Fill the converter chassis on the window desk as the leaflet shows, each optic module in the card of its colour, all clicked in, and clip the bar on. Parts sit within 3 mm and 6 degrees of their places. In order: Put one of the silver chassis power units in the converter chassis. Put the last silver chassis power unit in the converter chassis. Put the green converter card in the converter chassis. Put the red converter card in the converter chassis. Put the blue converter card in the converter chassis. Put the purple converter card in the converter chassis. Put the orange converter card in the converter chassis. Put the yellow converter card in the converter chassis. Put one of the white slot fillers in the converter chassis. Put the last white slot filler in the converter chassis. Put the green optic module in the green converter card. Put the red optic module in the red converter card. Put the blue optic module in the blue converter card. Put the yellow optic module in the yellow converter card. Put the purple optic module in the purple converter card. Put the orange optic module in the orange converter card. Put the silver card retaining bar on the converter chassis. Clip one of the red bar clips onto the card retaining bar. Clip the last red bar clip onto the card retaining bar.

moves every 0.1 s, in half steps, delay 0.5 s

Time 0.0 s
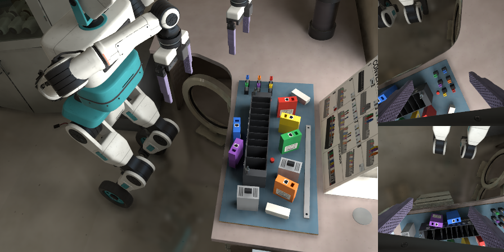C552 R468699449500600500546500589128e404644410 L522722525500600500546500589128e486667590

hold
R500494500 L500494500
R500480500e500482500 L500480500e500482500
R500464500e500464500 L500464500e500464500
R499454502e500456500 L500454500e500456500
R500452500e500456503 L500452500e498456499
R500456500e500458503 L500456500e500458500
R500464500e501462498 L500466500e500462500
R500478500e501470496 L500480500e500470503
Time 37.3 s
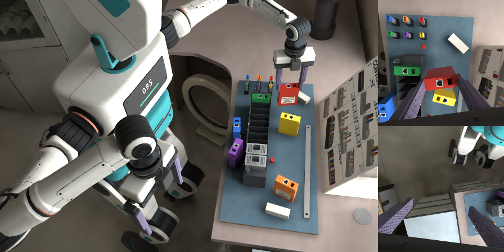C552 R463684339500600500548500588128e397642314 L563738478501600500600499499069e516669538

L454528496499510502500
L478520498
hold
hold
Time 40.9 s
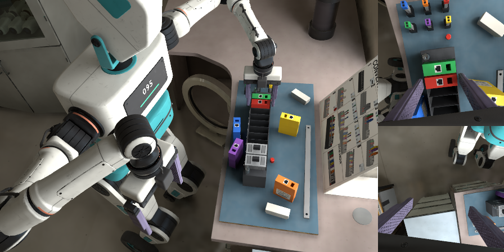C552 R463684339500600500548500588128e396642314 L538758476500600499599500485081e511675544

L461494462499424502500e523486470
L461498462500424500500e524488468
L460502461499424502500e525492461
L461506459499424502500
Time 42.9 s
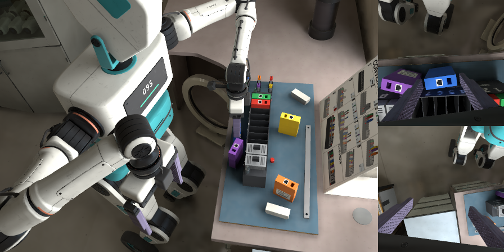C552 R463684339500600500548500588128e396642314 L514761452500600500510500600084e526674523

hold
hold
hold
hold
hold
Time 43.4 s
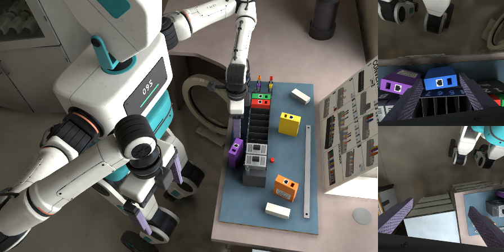C552 R463684339500600500548500588128e396642314 L514761452500600500510500600084e526674523

L500476500
L500446500
L502418501500504500500
L504402501500510500500
L516412506500534500500
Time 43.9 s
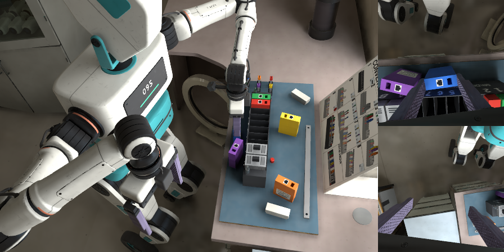C552 R463684339500600500548500588128e396642314 L514761452500600500509500600069e526674523

L528434513500560500500e485476518
L536456517500574500500
L537474515500578500500
L537486515501578498500
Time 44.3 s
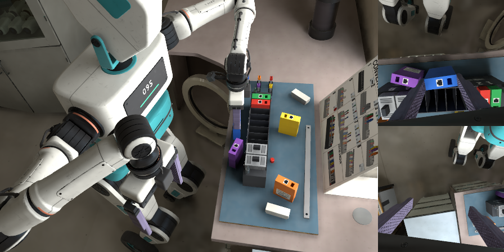C552 R463684339500600500548500588128e396642314 L514745452500600500513500599069e524668526

L537492515501578498500
L536498517500576500500
L536502517500576500500e493504512
L536508517501578498500e494502510
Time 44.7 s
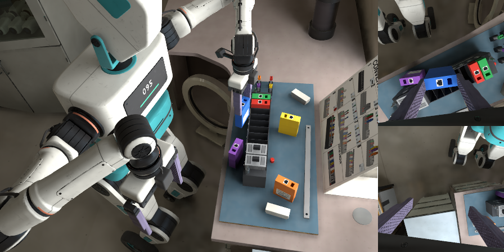C552 R463684339500600500548500588128e396642314 L521734455500600500561501580069e521666530

L535514514498576499500e495506506
L529524512498564499500
L521528510500548497500
L510518506501526498500
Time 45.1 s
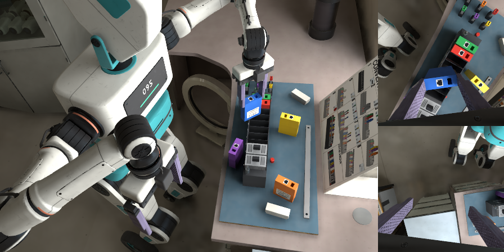C552 R463684339500600500548500588128e396642314 L529733459499600500594501533069e520667533

L504506501500508500500
hold
hold
L500506500
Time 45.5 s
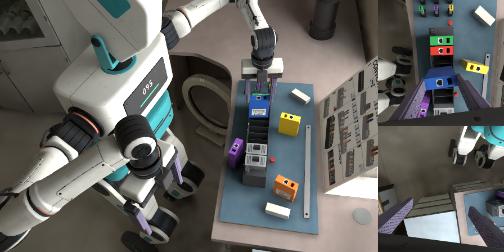C552 R463684339500600500548500588128e396642314 L536738461500600500599500485069e519669535

L500516500
L500526500
L499532502
L498544499
L500556500
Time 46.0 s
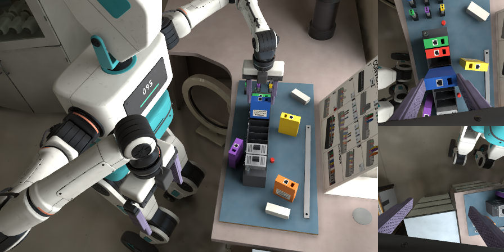C552 R463684339500600500548500588128e396642314 L536739461500600500598500481069e519670535

L500552500
L500542500
L500534500
L500532500
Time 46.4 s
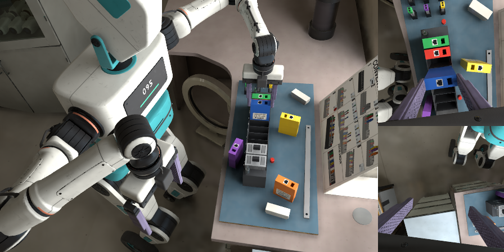C552 R463684339500600500548500588128e396642314 L536746462500600500598500481069e519672535

L500536500
L500534500
L500524500e500500497
L500518500
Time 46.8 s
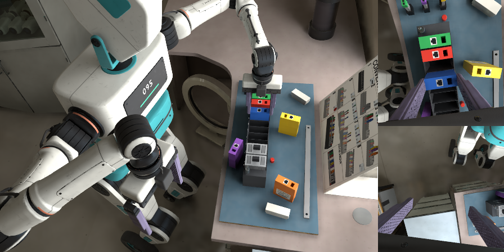C552 R462684339500600500548500588128e396642314 L536756461500600500598500482069e520675534

hold
hold
L500510500
L500502500500500500513
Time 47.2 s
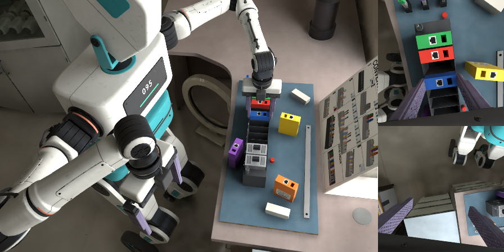C552 R462684339500600500548500588128e396642314 L536760461500600500598500482069e520676533

L500500500
hold
hold
hold
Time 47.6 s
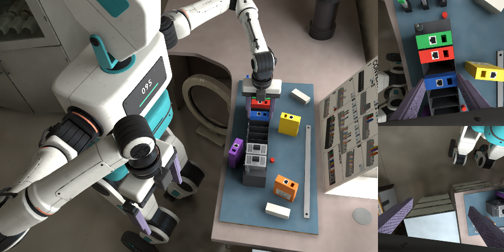C552 R462684339500600500548500588128e396642314 L536760461500600500598500482069e520675533

hold
hold
hold
L497480495500508500500
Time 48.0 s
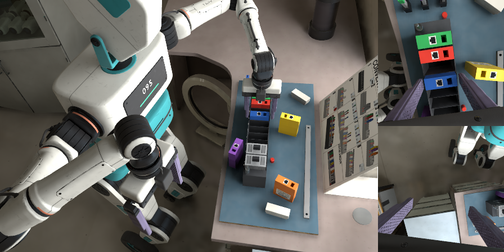C552 R462684339500600500548500588128e396642314 L536760461500600500598500482082e520675533

L490460487500520500503
L481454473500542500500
L472458461500562500500
L466468456500572500500e520480464
L465480455500572500500
L468486455500572500500
L468490455500572500500
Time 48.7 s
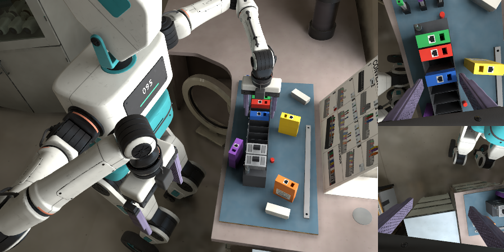C552 R463684339500600500548500588128e396642314 L535754459500600500596500471082e521673532

L468496455500572500500
L468498455500572500500
L466502456500572500500e517494449
L465506455499572502500e515496448
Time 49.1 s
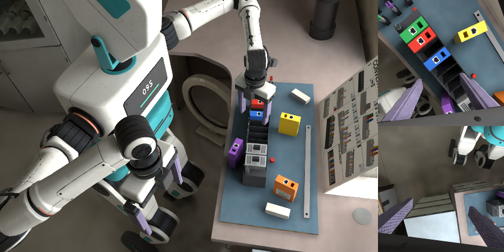C552 R462684339500600500548500588128e396642314 L528748451500600500572499430085e525671526

L466510453499570502500e514500446
L469514456500568500500e512504445
L475520464500558500500e509508452
L481524473499542502500
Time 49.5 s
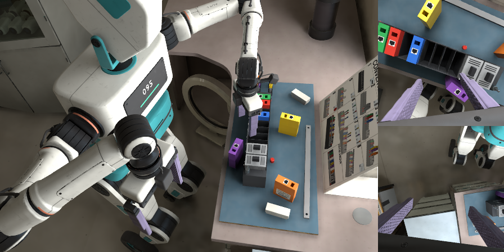C552 R463684339500600500548500588128e396642314 L520747440501600500517500401085e530669512

L489518488499522502500
L497506497
hold
hold
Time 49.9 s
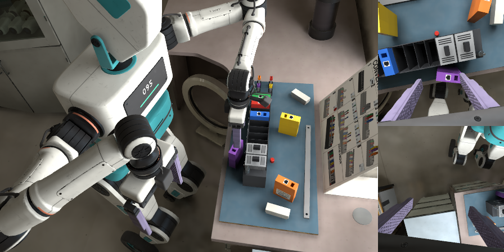C552 R463684339500600500548500588128e396642314 L514749431500600500470500405085e532670502

L500520500
L500540500
L500544500
L500536500
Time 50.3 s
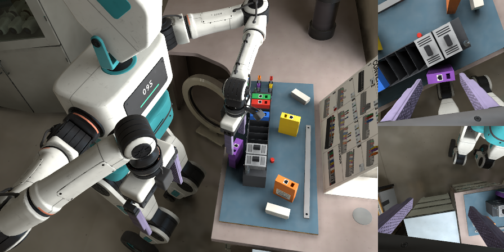C552 R463684339500600500548500588128e396642314 L511752427500600500452500412085e533671498

L500522500
hold
hold
L500500500500500500471
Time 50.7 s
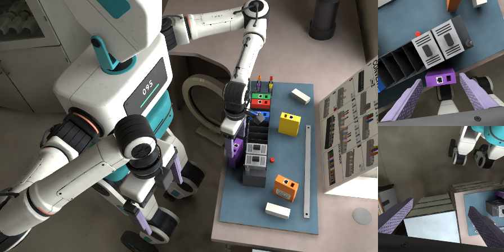C552 R463684339500600500548500588128e396642314 L511759427500600500452500412085e534675497

hold
hold
hold
hold
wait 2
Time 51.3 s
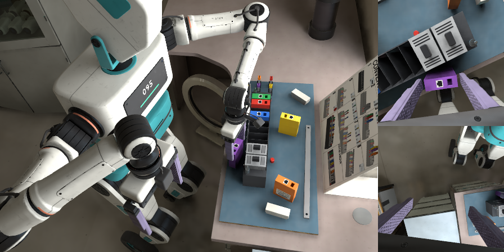C552 R463684339500600500548500588128e396642314 L511762427500600500452500412085e534676497

hold
L500476500
L500450500
L500422500
L502404501500496500500e494446508
L506398505500484500500
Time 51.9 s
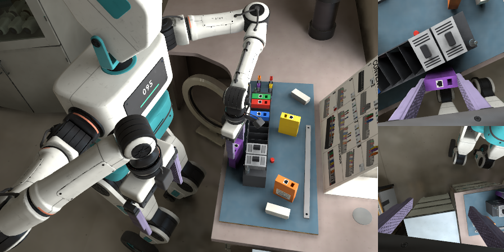C552 R463684339500600500548500588128e396642314 L511762427500600500452500412069e534676497

L511406512500468500500
L521428518500450500500
L528450523502434501500
L531468526502428501500e489478532
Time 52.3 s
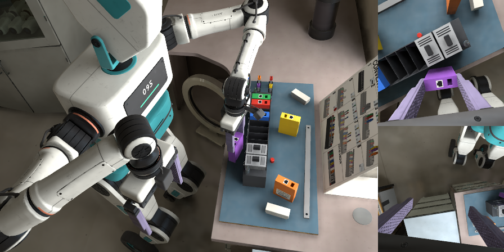C552 R463684339500600500548500588128e396642314 L511749428500600500452500412069e533672498

L531478526501426498500
L531486526501426498500
L531492526500426500500
L531498526500428500500
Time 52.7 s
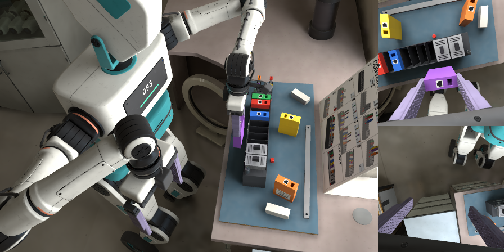C552 R463684339500600500548500588128e396642314 L515730431499600500488500401069e531661505

L529502527501428498500
L529510527501426498500e491500526
L531518526500426500500e491502524
L531532526500428500500e492512525
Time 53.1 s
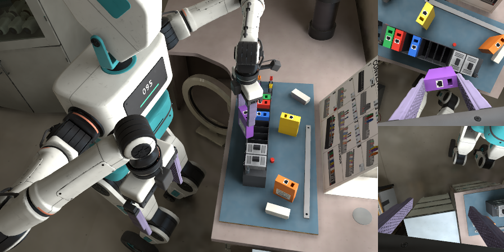C552 R463684339500600500548500588128e396642314 L522726437500600500543500410069e528659512

L528544523500432500500e495518522
L520548517500454500500
L511544509500476500500
L502526504
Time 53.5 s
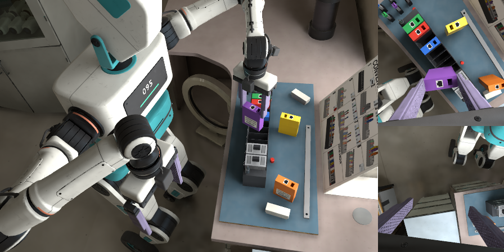C552 R463684339500600500548500588128e396642314 L529729443500600500585500447069e526660518

L500508500
L500500500500500500500
hold
L500500500
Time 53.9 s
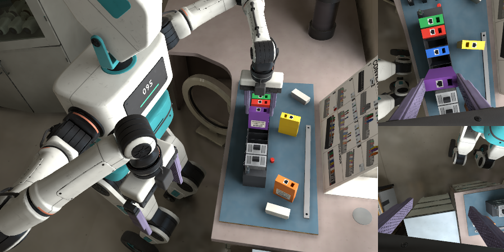C552 R463684339500600500548500588128e396642314 L533739447500600500598500481069e526664521

L500508500
L500518500
L500526500
L500532500
L498544499
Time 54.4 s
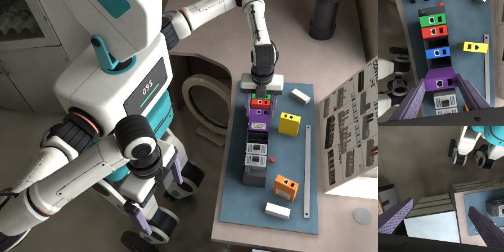C552 R463684339500600500548500588128e396642314 L533740447500600500598500481069e526665521

L500554500
L500552500
L500542500e504508493
L500532500
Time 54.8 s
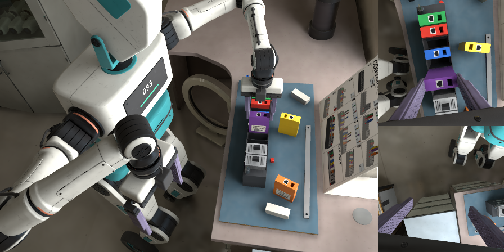C552 R463684339500600500548500588128e396642314 L533746447500600500598500481069e526667521

L500530500
L500536500
L500536500
L500526500
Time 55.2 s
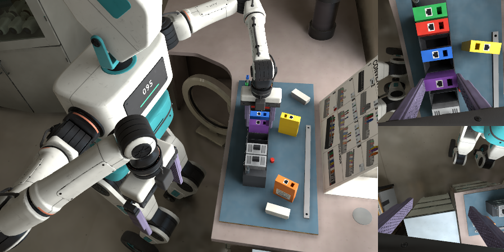C552 R463684339500600500548500588128e396642314 L533756447500600500598500481069e528671519

hold
hold
L500508500
L500502500500498500513
